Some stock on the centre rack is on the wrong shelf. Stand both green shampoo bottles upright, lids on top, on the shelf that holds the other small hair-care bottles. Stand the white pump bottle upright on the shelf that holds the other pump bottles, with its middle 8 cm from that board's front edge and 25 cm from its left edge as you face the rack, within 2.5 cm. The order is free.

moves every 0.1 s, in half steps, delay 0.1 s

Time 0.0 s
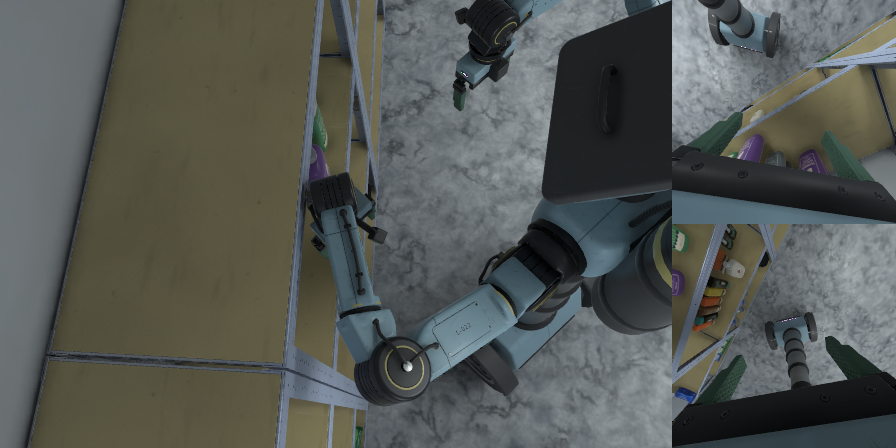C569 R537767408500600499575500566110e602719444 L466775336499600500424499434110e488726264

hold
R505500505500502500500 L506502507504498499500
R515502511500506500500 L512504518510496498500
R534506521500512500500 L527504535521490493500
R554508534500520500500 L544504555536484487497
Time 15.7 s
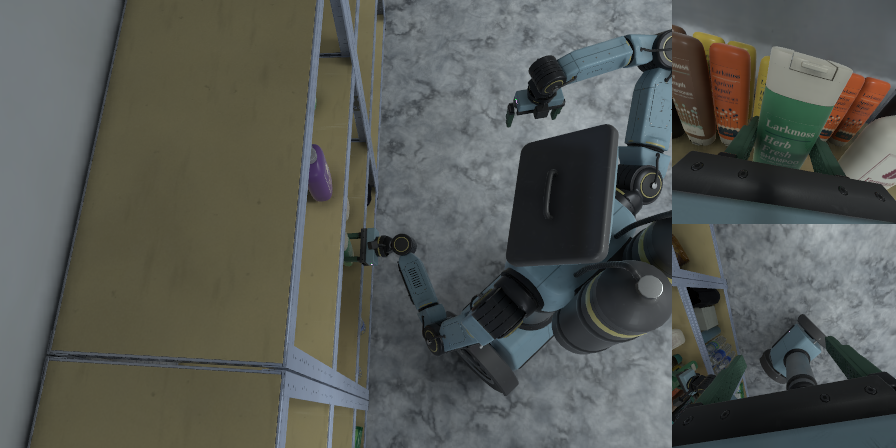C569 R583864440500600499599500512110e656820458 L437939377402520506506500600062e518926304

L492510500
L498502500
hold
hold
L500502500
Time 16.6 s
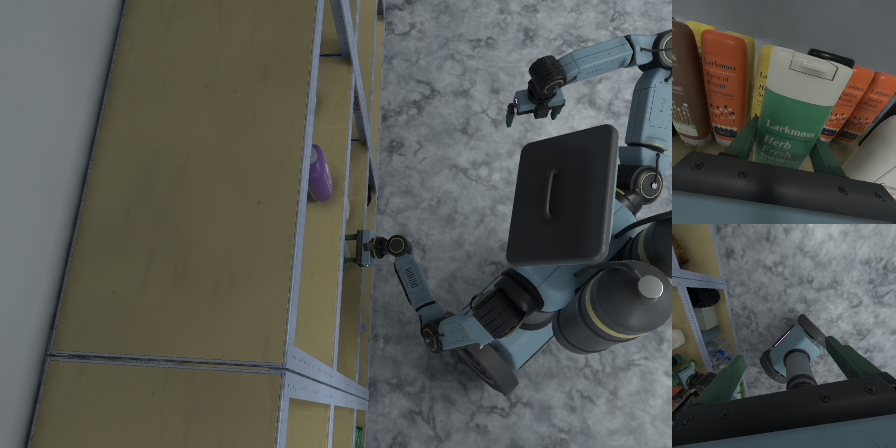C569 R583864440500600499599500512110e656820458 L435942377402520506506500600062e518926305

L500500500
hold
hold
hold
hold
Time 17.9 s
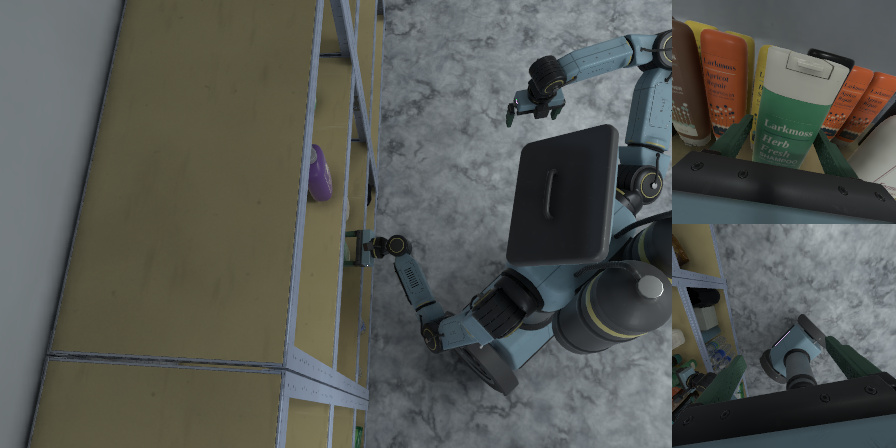C569 R583864440500600499599500512110e656820458 L435942377402520506506500600090e518926305

hold
hold
L514500499
L533498498
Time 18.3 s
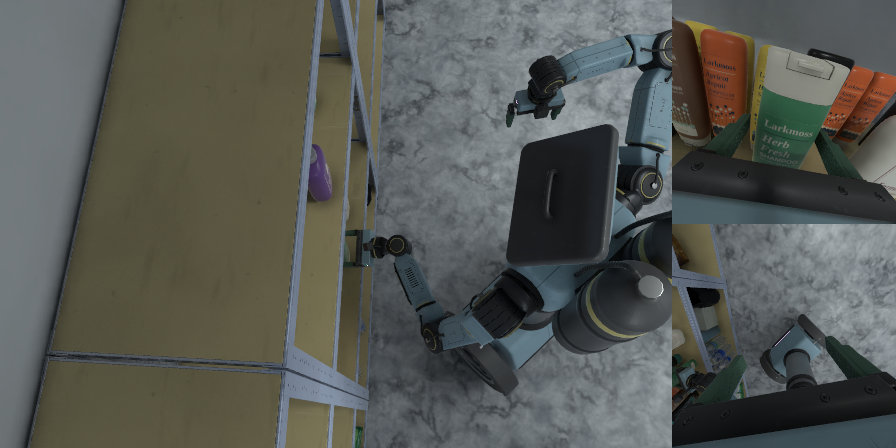C569 R583864440500600499599500512110e656820458 L436942377402520506506500600090e519926305

L561498496
L582496497
L593496508500502500500
L591496527500502500508e542512510
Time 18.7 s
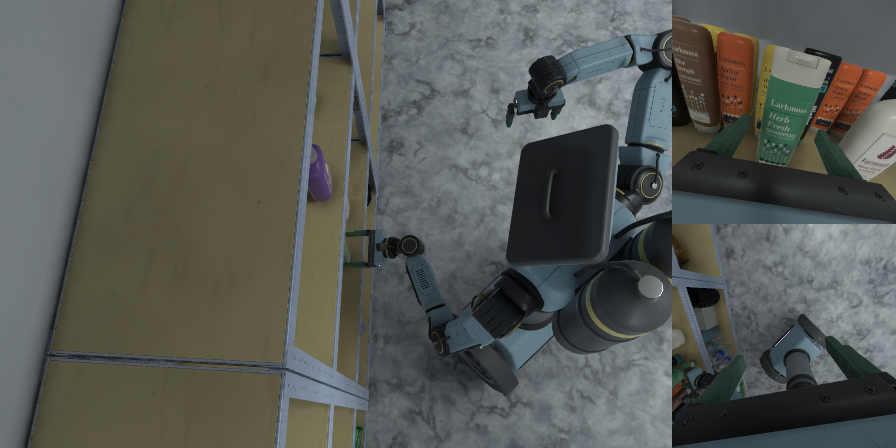C569 R583864440500600499599500512110e656820458 L448941376402521506506500600090e525928302

L565500563500502500500e524506550
L533504595500502500514e510500584
L518506609500504500500e503492598
L516504607500504500519e501486598
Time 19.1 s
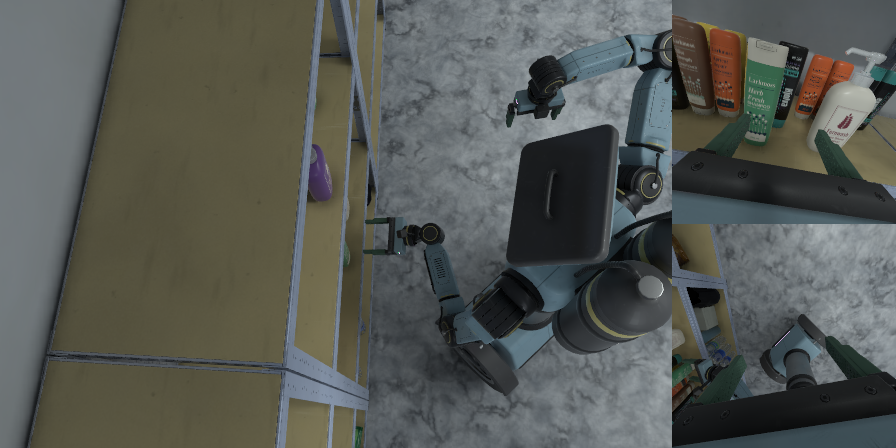C569 R583864440500600499599500512110e656820458 L462942392403521508508500600090e531929317

L512504602501504498500e500480595
L512506594501504498505e500476584
L510504567
L506502540
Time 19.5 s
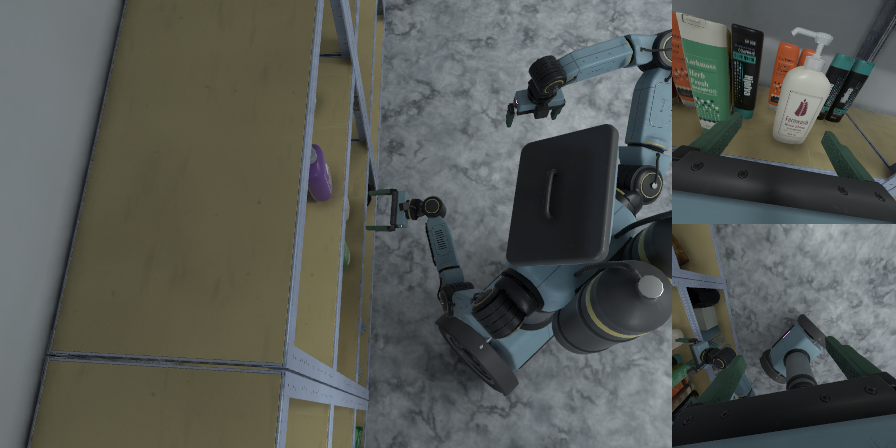C569 R583864440500600499599500512110e656820458 L465942413403521511511500599110e531924336

L502500518
L501500506500502500500
hold
hold
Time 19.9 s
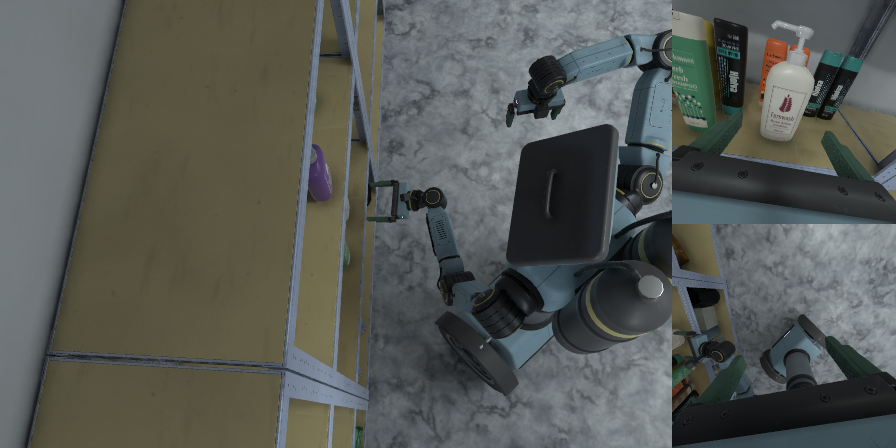C569 R583864440500600499599500512110e656820458 L465943417403521511511500599110e531924338

L488502501
L472506505
L449508508
L433510510
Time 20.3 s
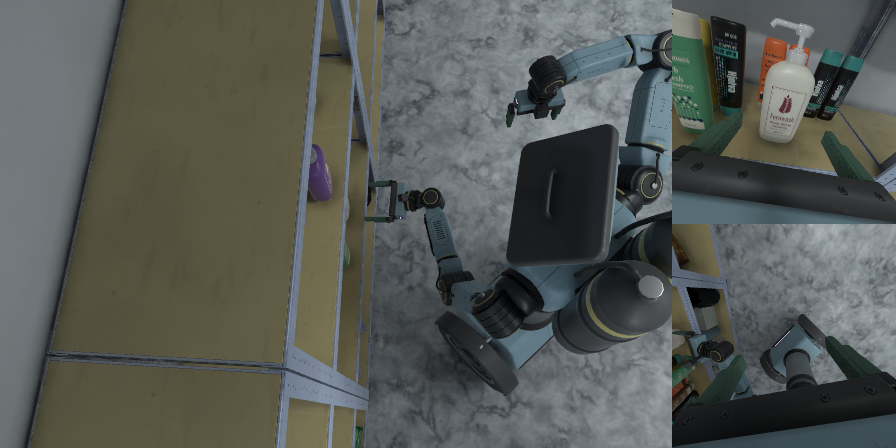C569 R583864440500600499599500512110e656820458 L463943418403521511512500599110e530923338

L430508509
L438504509500502500500
L444500507
L446500507
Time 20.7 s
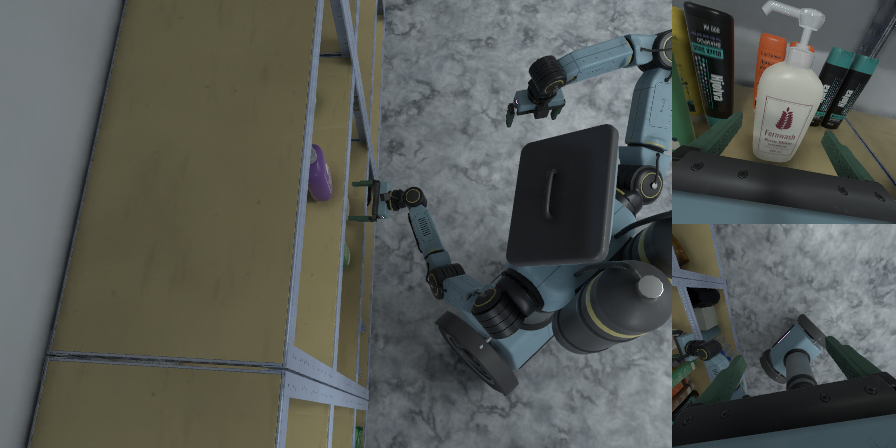C569 R583864440500600499599500512110e656820458 L447945420403521512512500599110e521917344

L450500506
L454500505
L464500505
L472500505
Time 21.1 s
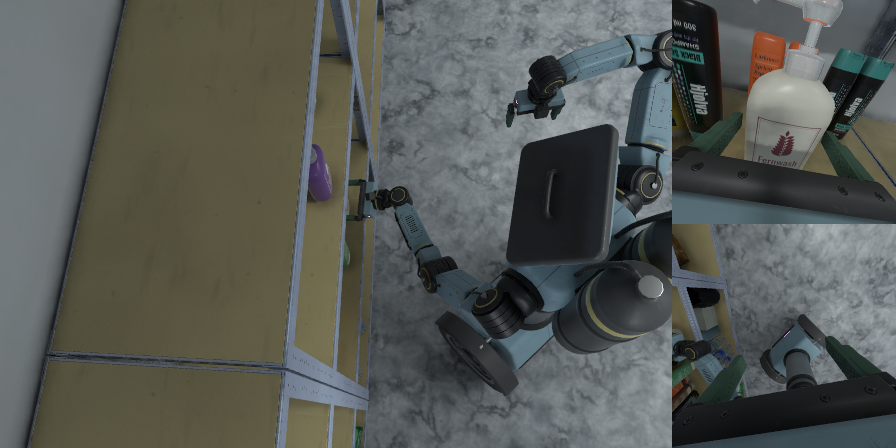C569 R583864440500600499599500512110e656820458 L436945421403521512512500599110e516913348

L486500501
hold
L500502500
L500500500500500500460
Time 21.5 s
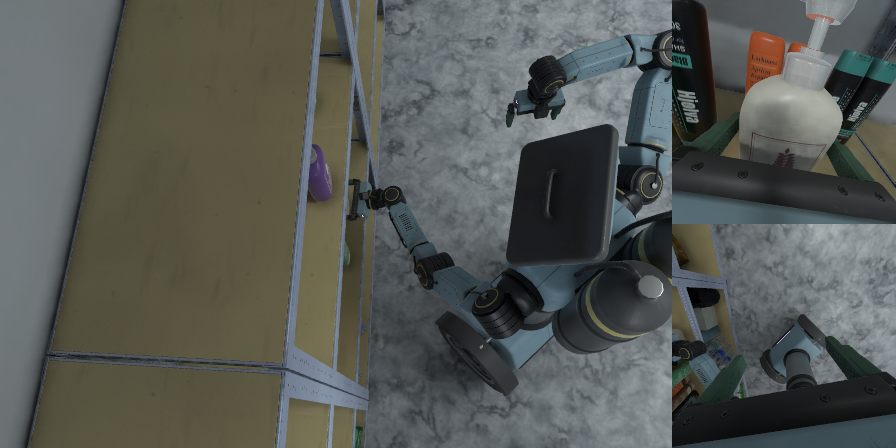C569 R583864440500600499599500512110e656820458 L433945421403521512512500599110e515912349

L500500502500500500460
L500502500500500500460
L500500502500500500460
L500500502500500500490
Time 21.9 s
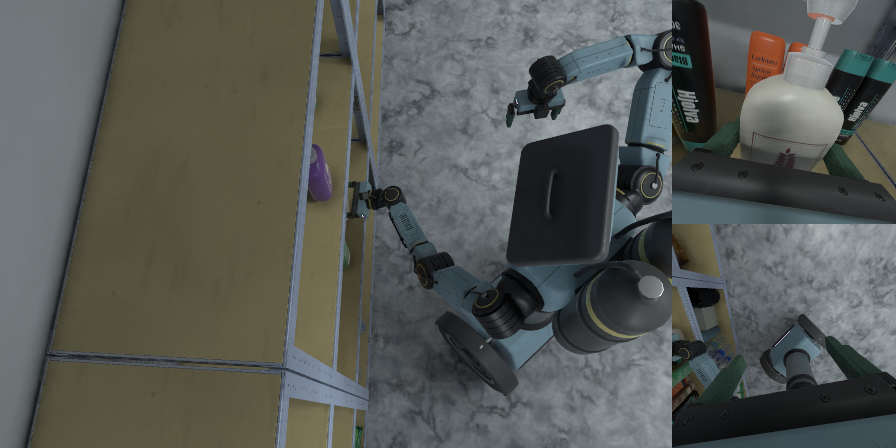C569 R583864440500600499599500512110e656820458 L433945421403521512512500599093e515911349

L500500502500500500490
L500500502500500500490
hold
hold
L500500500
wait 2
L500488500
L506476499e497508486
L528464497e506518476
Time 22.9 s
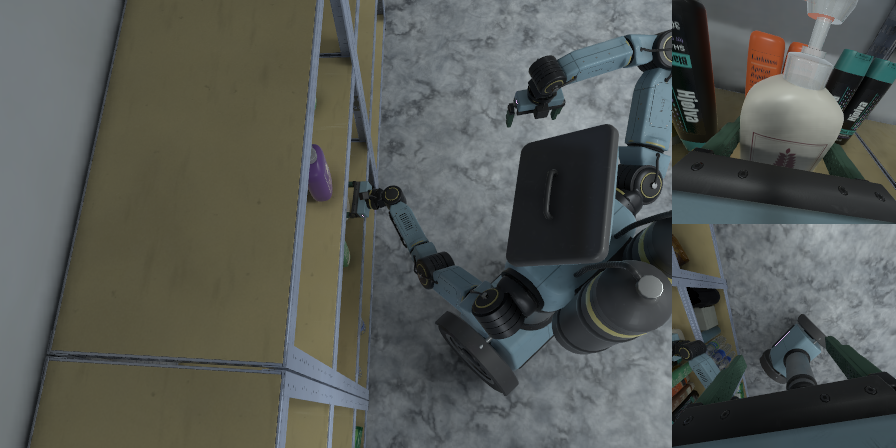C569 R583864440500600499599500512110e656820458 L434944421403522512512500599093e515912348

L554466495e522530472
L578476491
L594486488
L602492488
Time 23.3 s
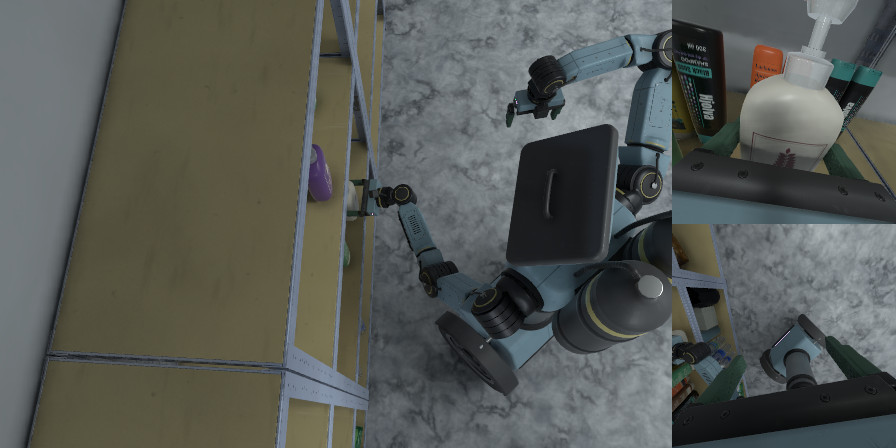C569 R583864440500600499599500512110e656820458 L444939420403522512512500599093e520918343

L600490486
L591474478e544524471
L579454469e535520465
L548432460499498502500e523516466
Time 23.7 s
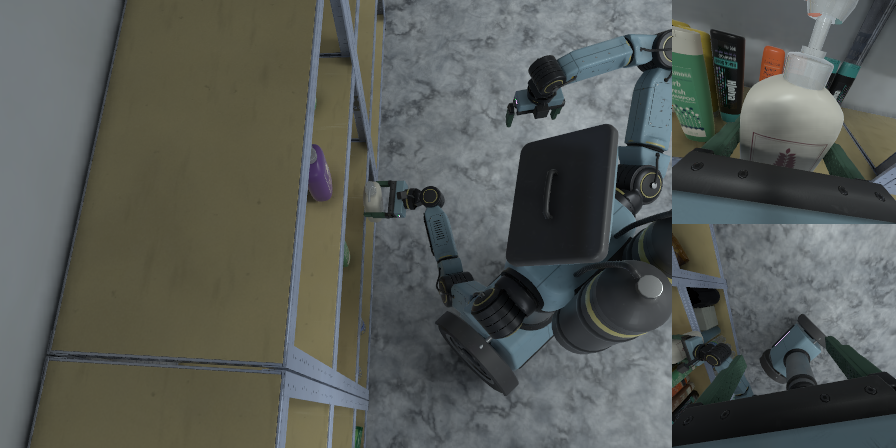C569 R583864440500600499599500512110e656820458 L466937416403522512512500599093e532924336

L518414455499496502500e509512471
L500406451500496502500e498508476
L496404450e493504481
L494404450500496502500e491502488
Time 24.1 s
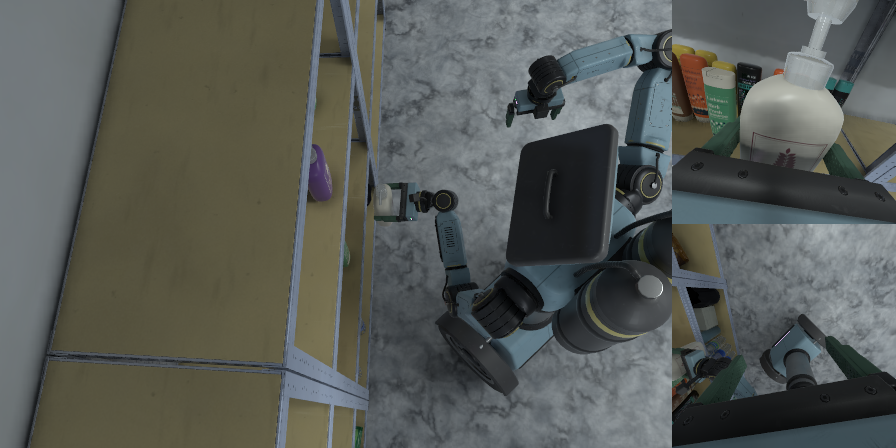C569 R583864440500600499599500512110e656820458 L472918405403522510511501599093e534927328

L495402452e489500497
L495402452e488498503
L495404452501496504500e485496508
L493410454e483492514
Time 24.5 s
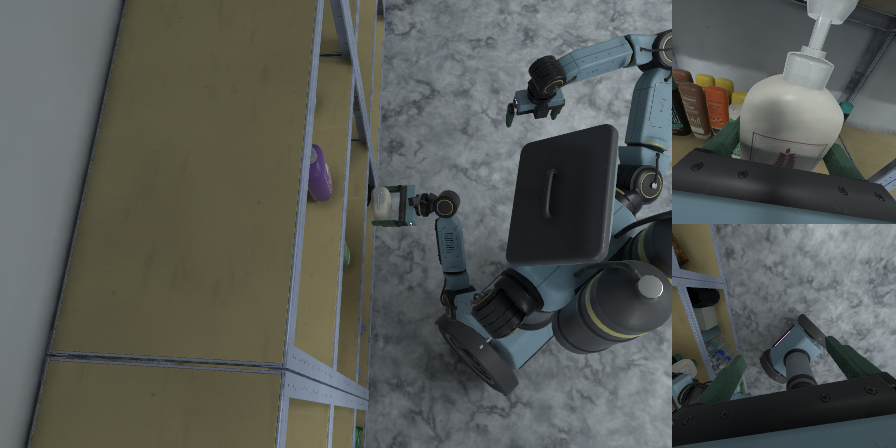C569 R583864440500600499599500512110e656820458 L471898395403522509509501600093e532927328

L494420460e483492516
L497442472
L498464482500498502500
L498482492
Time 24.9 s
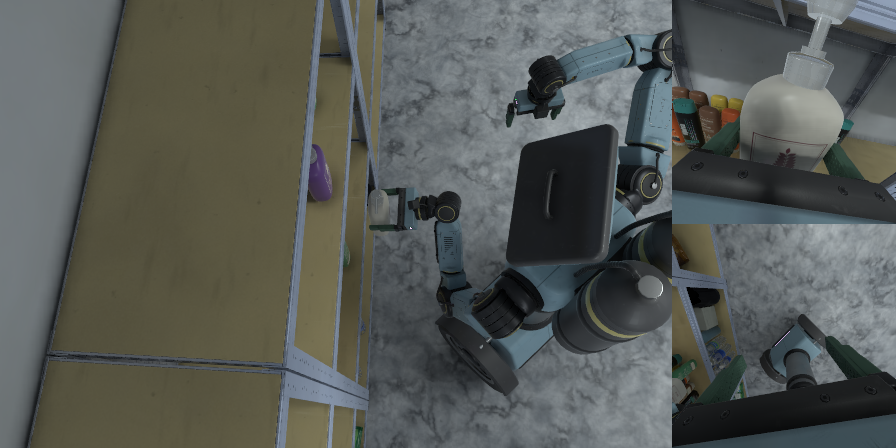C569 R583864440500600499599500512110e656820458 L471885387403522507508501600093e529926331

L500490498
hold
hold
hold
R500496500 L502492500
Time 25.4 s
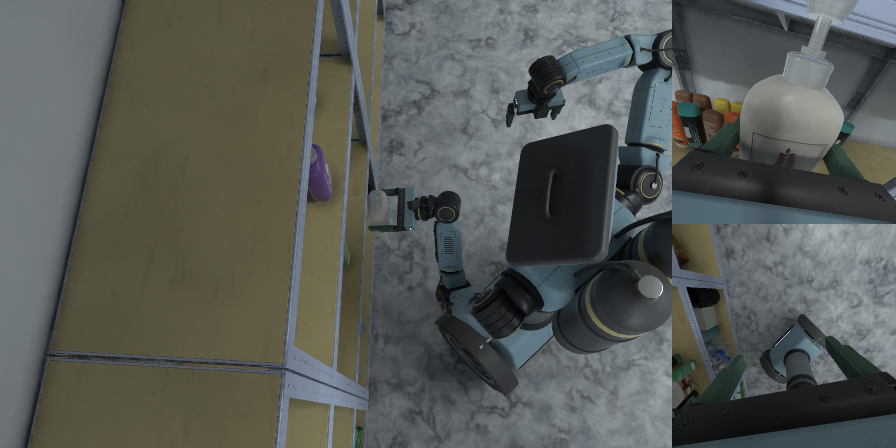C569 R583864440500600499599500512110e656820458 L470883387402521507507501600093e529925332

R500488500e500488500 L502486500e498488500
R502480500e500478500 L500478500e498478500
R502474500e500472500 L500472500e500470500
R500468500e500466500 L502466500e500466500
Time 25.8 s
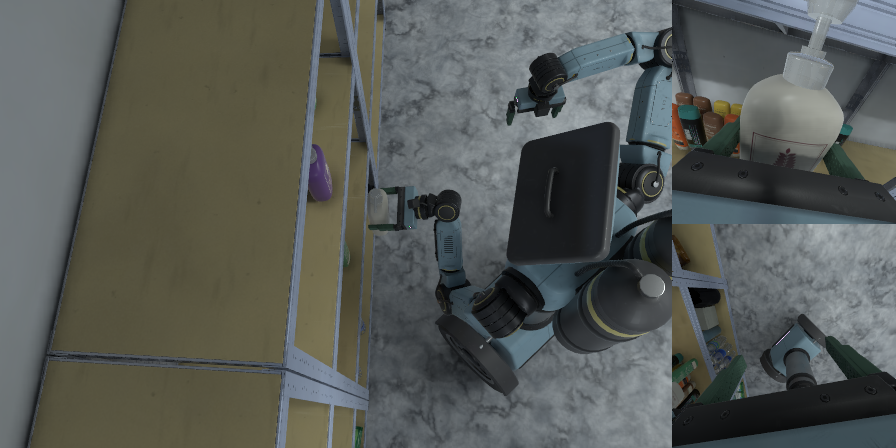C569 R583860440500600499599500512110e656816458 L470879387402521507507501600093e529921332

R500460500e500462500 L502456500e500460502
R502452500e500458500 L500450498e499456506
R502450500e500456498 L500446500e498456509
R500454500e498458499 L502450500e498456507
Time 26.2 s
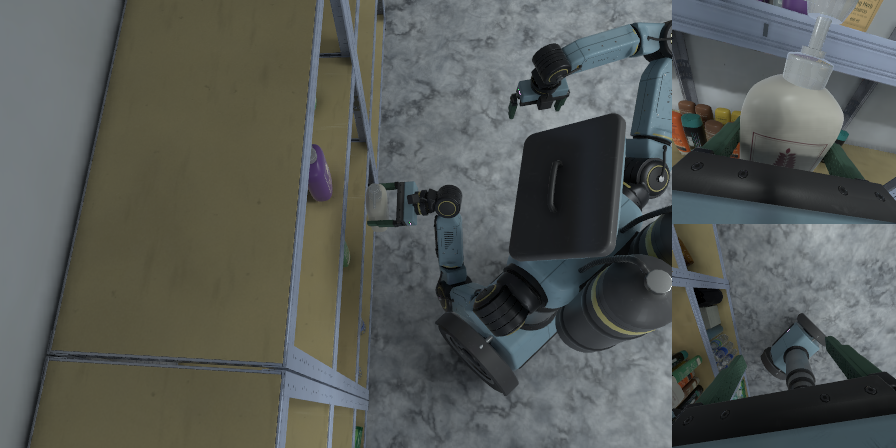C569 R583851440500600499599500512110e656810457 L470870387402521507507501600093e529915332

R500458500e498460500 L502456500e499458502
R500460500e500460500 L502460500e500460500
R502460500e500460500 L500458500e500460502
R502462500e500460500 L500460500e500460500
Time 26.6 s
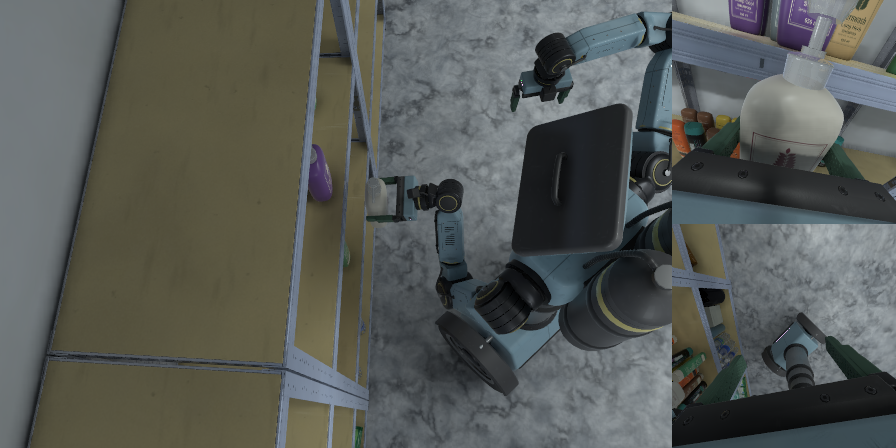C569 R583841440500600499599500512110e656798457 L470860387402521507507501600093e529903333

R500462500e500460500 L502458500e498458500
R500462500e500460500 L502458500e500460500
R500458500e500460500 L500454500e499458504
R502460500e500460500 L500458500e500460502
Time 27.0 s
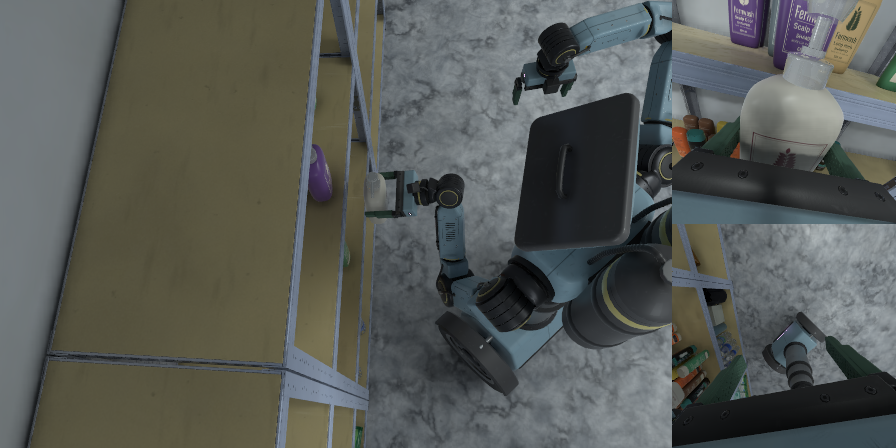C569 R583832440500600499599500512110e656789457 L470851387402521507507501600093e529895333

R502462500e500460500 L502460500e500460500
R502462500e500462500 L502460500e500460500
R500462500e500462500 L502458500e500460500
R500458500e498460500 L500456500e499458502
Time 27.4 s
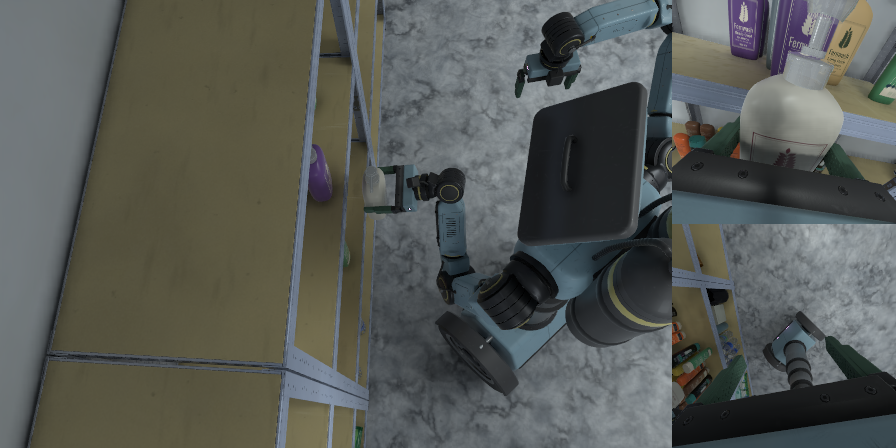C569 R583825440500600499599500512110e656783457 L470844387402521507507501600093e529888333

R500458500e500458500 L500456500e499458502
R500460498e500460500 L502458500e500458500
R501460498e500460500 L502456500e500458502
R502460500e500460500 L502456500e500458500
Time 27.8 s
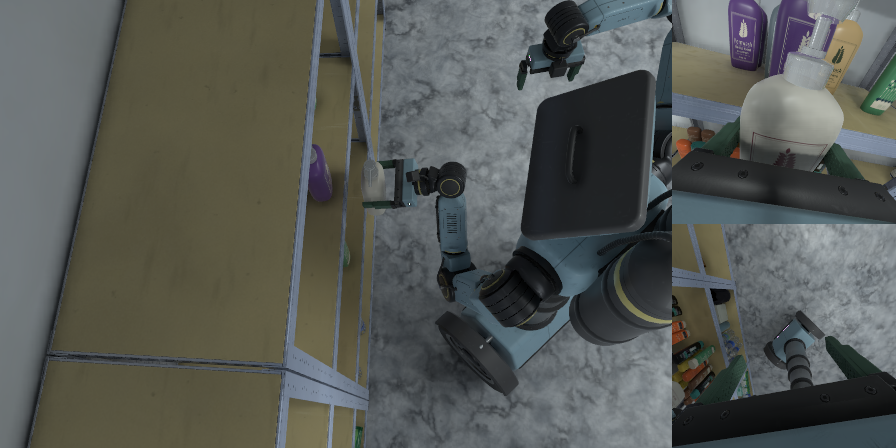C569 R583815440500600499599500512110e655772457 L470834387402521507507501600093e529877333

R502460501e500458500 L502456500e498458500
R500458500e500458500 L502456500e499458502
R500458500e500460500 L500456500e499458502
R500460500e500460500 L500456500e500458502
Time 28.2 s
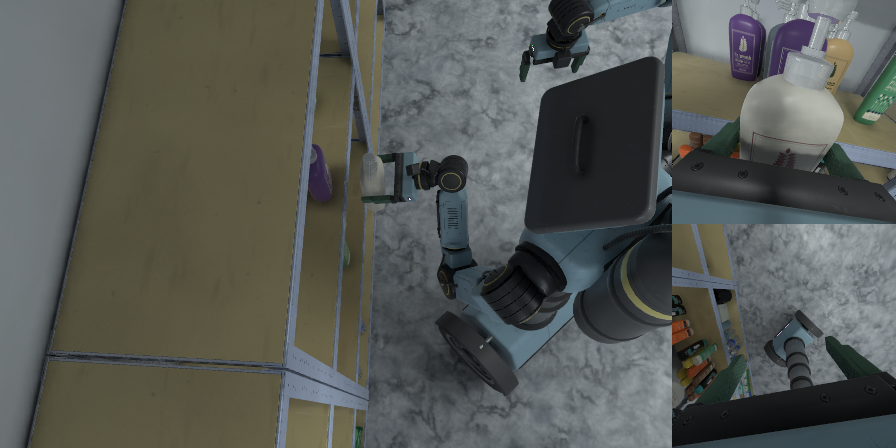C569 R583805440500600499599500512110e655763457 L470824387402521507507501600093e529868333

R502462500e500460500 L500458500e500458500
R502460500e500458500 L502458500e500458500
R500456500e500458500 L502454500e500458502
R500456500e500458500 L502454500e499458502
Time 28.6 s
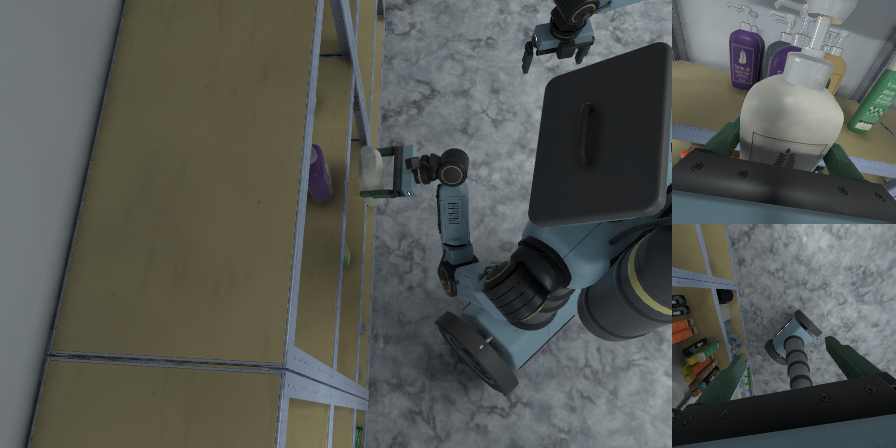C569 R583796440500600499599500512110e656754457 L470815387402521507507501600093e529859333

R502460500e500460500 L500456500e498458500
R502460500e500460500 L500458500e500458500
R500462500e500460500 L501460498e501460498
R500470500e500462500 L502466500e502462493
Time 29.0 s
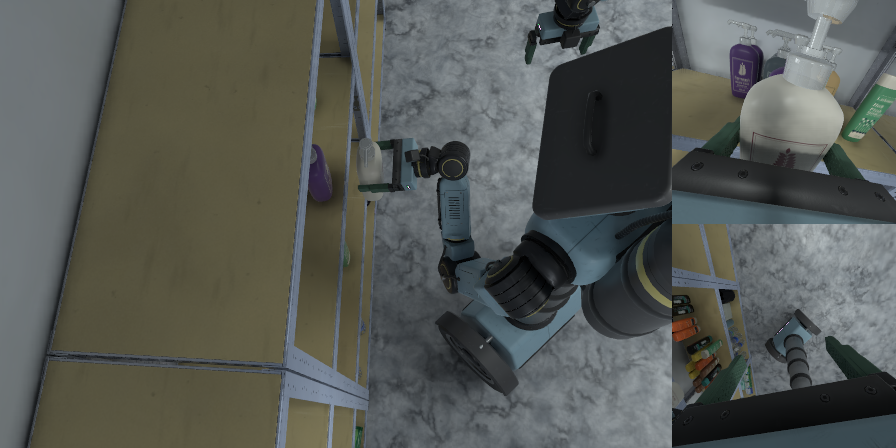C569 R583789440500600499599500512110e656747457 L470808387402521507507501600093e529852333

R501478498e500470502 L502474500e501468494
R502484500e500482500 L502482500e499480496
hold
R500496500 L500494500
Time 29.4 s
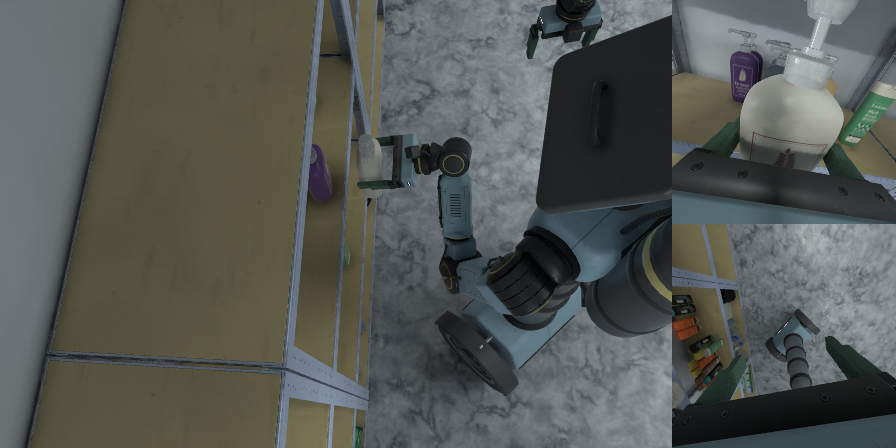C569 R583784440500600499599500512110e656741458 L470803387402521507507501600093e529846331

hold
hold
hold
L499496486500496500500
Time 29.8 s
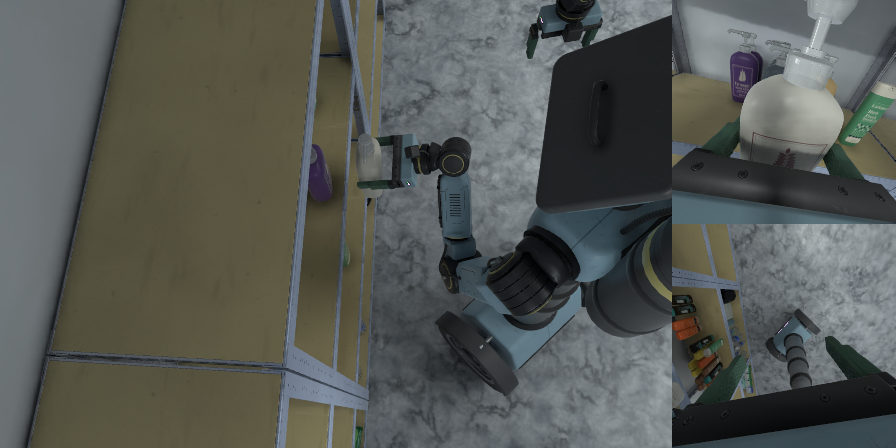C569 R583784440500600499599500512110e656740458 L470803387402521507507501600093e529845331

L492496469500494500500
L484500442500488500500
L476502419502482501500
L472502402500478502500e490510451
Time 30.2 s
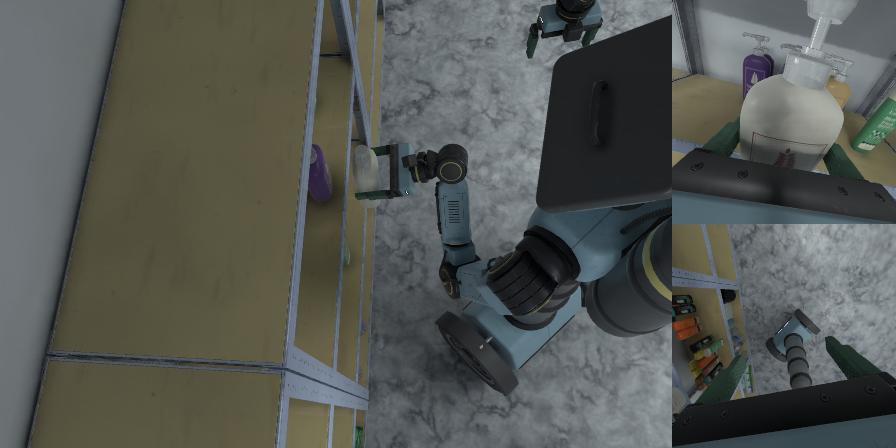C569 R583784440500600499599500512110e656740458 L467804375402521498498500600093e529847326

L470502394500476500500e487508446
L468502393500476500500e489506447
L468502393500476500500e510508456
L464502395500476500500e521508468
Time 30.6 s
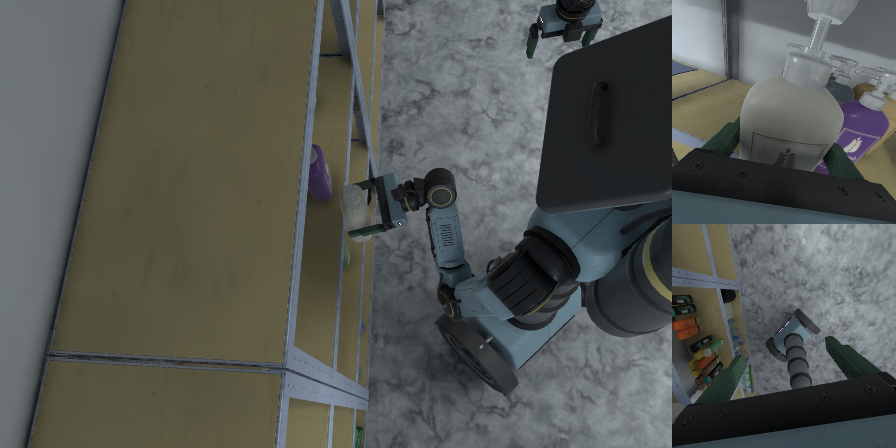C569 R583784440500600499599500512110e656740458 L460805352404521481481500598093e528849314

L456502402500476500500e507504468
L437504419500484500500e481498463
L419506437500492500500e466494461
L409506454e459490469
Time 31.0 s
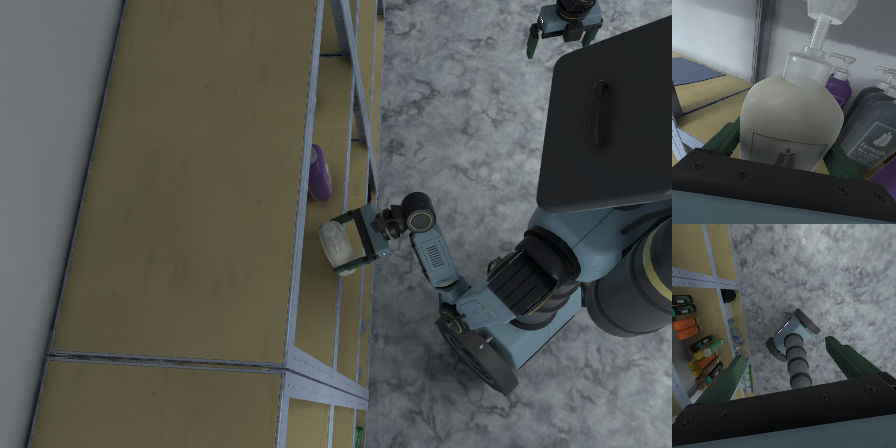C569 R583784440500600499599500512110e656740458 L446806333407521470469500595093e526848306

L410506468e459488477
L429510478e469490481
L451514485
L469516491
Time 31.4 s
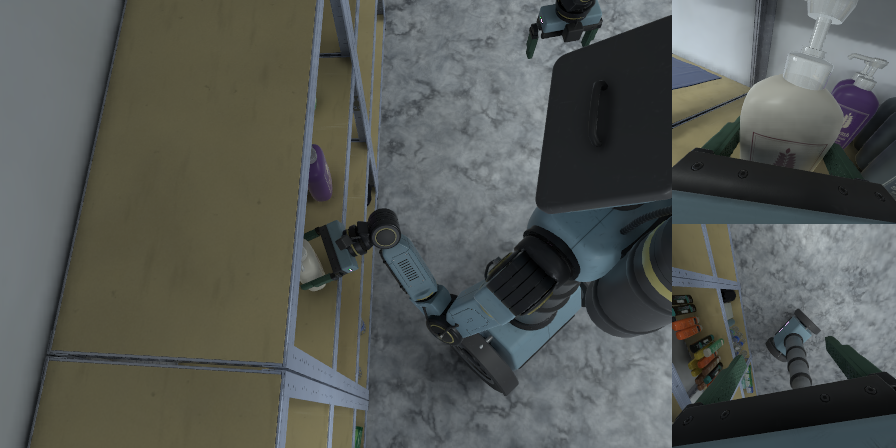C569 R583784440500600499599500512110e656740458 L430809327407521469469500595093e519846302

L480516495
L491510498
hold
hold
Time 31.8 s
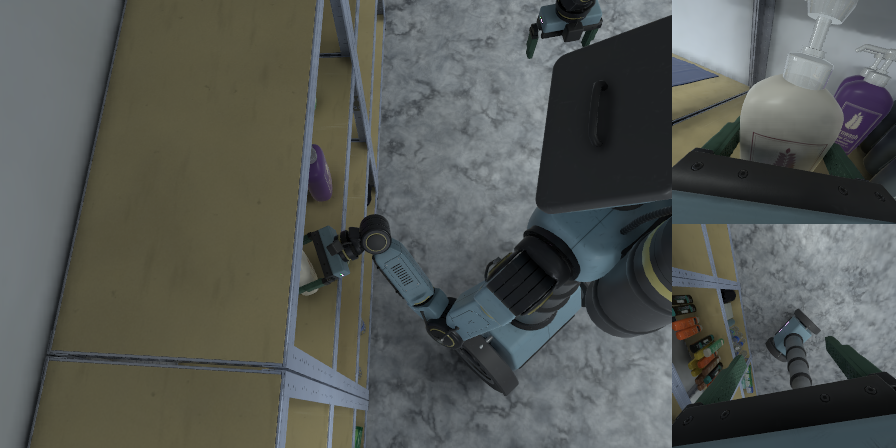C569 R583784440500600499599500512110e656740458 L427812326407521469469500595093e519846301

hold
hold
hold
L500494502
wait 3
L502498500
L502502500
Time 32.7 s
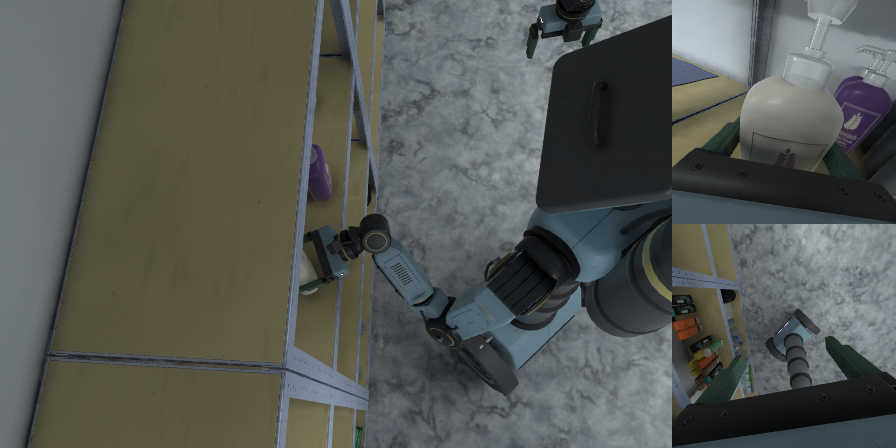C569 R583784440500600499599500512110e656740458 L427812327407521469469500595093e519846301

L502504500
L502506500
L502504501
L502504501
